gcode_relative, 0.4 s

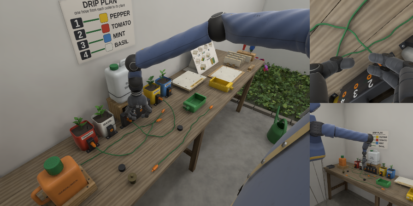R 828 -129 848, 0 1 -100, 61 79 1, 28, tips 0 -26 158, 15 24 160, -15 25 160. Base. Camera 165 292 1566, 61 -51 -61, -65 -76 -2

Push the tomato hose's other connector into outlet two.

G91 G1 X7.7 Y-96.1 Z-0.9 A0.0 B0.0 C-12.4 S27.8
